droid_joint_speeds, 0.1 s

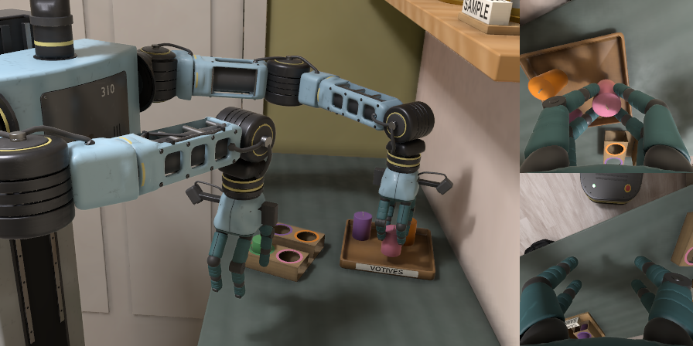R joints 97 24 -94 102 96 -86 -16, 428 -27 117, 0 2 -100, -7 100 2, 74, tips 19 -45 131, 19 45 131, -19 44 131, -19 -44 131. L joints 85 43 -87 68 -93 88 -61, 579 299 72, 0 0 -100, 6 -100 0, 17, tips 19 16 131, 19 -16 130, -19 -16 130, -19 17 130. Torso joints 653. Base. Camera 785 -687 593, -41 82 -39, 89 46 3

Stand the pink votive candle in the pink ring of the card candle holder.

[0.00, 0.00, 0.00, -0.01, 0.00, 0.00, 0.00, 0.34, 0.000, 0.000, 0.000, 0.000, 0.000, 0.000, 0.000, 0.000, 0.000, 0.000, 0.000, 0.000, 0.13, 0.31, 0.10, 0.95, 0.10, 0.23, 0.65, 0.99, 0.000, 0.000, 0.000, 0.000, 0.000, 0.000, 0.000, 0.000, 0.000, 0.000, 0.000, 0.000, 0.000, 0.000, 0.000, 0.00]
